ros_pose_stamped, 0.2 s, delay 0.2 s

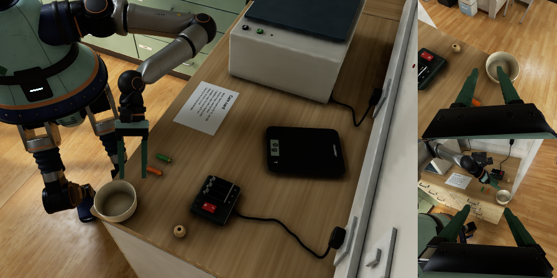R 308 -29 1150, 28 70 -65, 89 -45 -10, 80. L 480 207 919, 66 -26 -70, -23 -96 14, 43. Camera 989 259 1654, -59 18 -79, 32 95 -2
right_pose: {position: {x: 0.3082, y: -0.0289, z: 1.1504}, orientation: {x: -0.785, y: -0.459, z: -0.330, w: 0.255}}
right_gripper: {position: 0.0800}
left_pose: {position: {x: 0.4805, y: 0.2073, z: 0.9190}, orientation: {x: 0.920, y: -0.080, z: 0.369, w: 0.107}}
left_gripper: {position: 0.0435}

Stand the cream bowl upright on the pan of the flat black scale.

left_pose: {position: {x: 0.4932, y: 0.2020, z: 0.8993}, orientation: {x: 0.920, y: -0.080, z: 0.369, w: 0.107}}
